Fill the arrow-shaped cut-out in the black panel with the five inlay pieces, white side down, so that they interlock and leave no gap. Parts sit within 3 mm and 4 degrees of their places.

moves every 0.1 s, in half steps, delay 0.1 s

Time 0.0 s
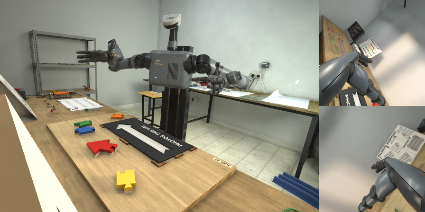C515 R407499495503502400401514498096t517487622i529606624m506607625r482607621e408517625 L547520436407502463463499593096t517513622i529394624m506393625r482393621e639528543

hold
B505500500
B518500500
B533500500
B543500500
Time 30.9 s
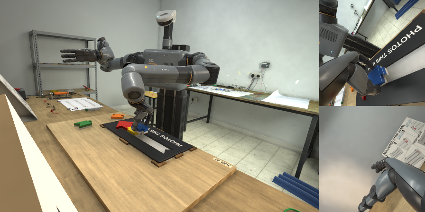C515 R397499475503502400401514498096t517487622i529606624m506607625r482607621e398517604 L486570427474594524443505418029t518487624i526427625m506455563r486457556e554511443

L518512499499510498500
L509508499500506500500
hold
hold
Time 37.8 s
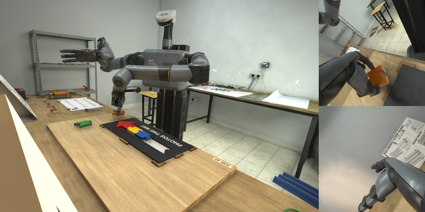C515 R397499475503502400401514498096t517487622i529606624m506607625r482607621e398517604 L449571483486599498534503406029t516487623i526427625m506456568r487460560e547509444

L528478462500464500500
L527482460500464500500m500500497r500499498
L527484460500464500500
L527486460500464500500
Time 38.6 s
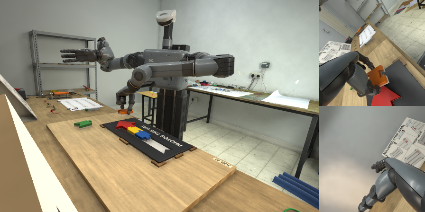C515 R397499475503502400401514498096t517487622i529606624m506607625r482607621e398517604 L461564465489599491578503438029t516487624i526427625m506455564r487458556e571500444

L527492463499464498500
L528494462499464498500
L529496459500464500500
L529496459500464500500
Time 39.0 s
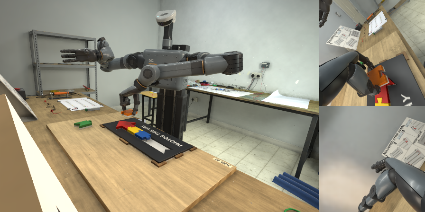C515 R397499475503502400401514498096t517487622i529606624m506607625r482607621e398517604 L467563456492599489592503462029t516487624i526427625m506455564r487458556e581498446

L528498462500464500500
L527498460500464500500
L527498460500464500500
L528498462498464501500
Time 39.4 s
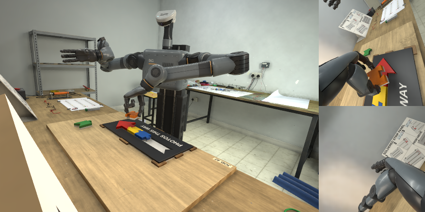C515 R397499475503502400401514498096t517487622i529606624m506607625r482607621e398517604 L474563447496599488599503489029t516487624i526427625m506455564r486458556e588498450

L530500461498464501500
L529500459500466500500
L527500460500466500500
L528502462499464498500
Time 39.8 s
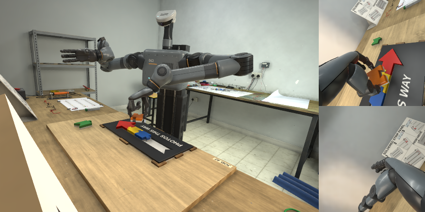C515 R397499475503502400401514498096t517487622i529606624m506607625r482607621e398517604 L480563438499599487599503516029t516487624i526427625m506455564r487458556e594499452

L527502463500464500500
L528504462500464500500
L530504461500464500500e511500507
L530506461500464500500e506496506
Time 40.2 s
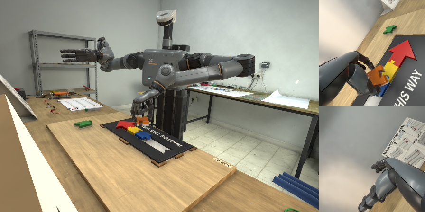C515 R397499475503502400401514498096t517487622i529606624m506607625r482607621e398517604 L487564430503599488590503543029t516487624i526427625m506455564r486458556e597500454

L527506460499464498500e505502501
L527508460499464498500
L528512462500464500500
L528514462498466501500
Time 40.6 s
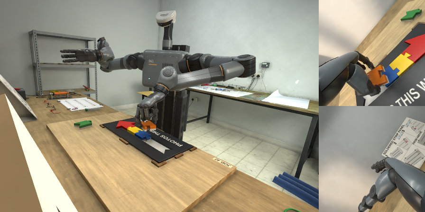C515 R397499475503502400401514498096t517487622i529606624m506607625r482607621e398518604 L493566421507599489575502566029t516487624i526427625m506455564r487458556e597501455

L525518468500470500500
L520520474500476500500
L513522483499484498500
L507520491499490498500
